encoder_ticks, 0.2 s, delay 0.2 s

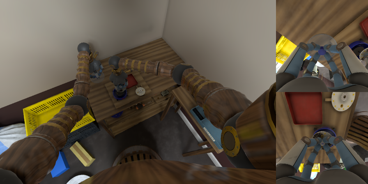R joints 18 53 -91 74 54 -80 -92, 678 11 110, 0 0 -100, -88 48 0, 14, tips 0 -15 179, 17 0 179, 0 19 179, -17 0 179. L joints -5 39 2 54 -1 -92 112, 812 191 129, 0 0 -100, 31 -95 0, 24, tips 0 21 178, 22 0 177, 0 -23 178, -23 1 178. Torso joints 622. Camera 104 -13 1008, 48 -10 -87, -20 -98 0
2257,2655,1017,2887,2664,1140,997,14,0,-15,179,17,0,179,0,19,179,-17,0,179,1996,2491,2065,2660,2040,996,3318,24,0,21,178,22,0,177,0,-23,178,-23,1,178,622

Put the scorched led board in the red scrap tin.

2256,2670,1046,2762,2695,1183,874,0,0,-5,174,5,0,173,0,6,172,-5,0,172,1996,2491,2065,2662,2040,995,3318,9,0,13,174,10,0,172,1,-10,172,-14,2,174,622
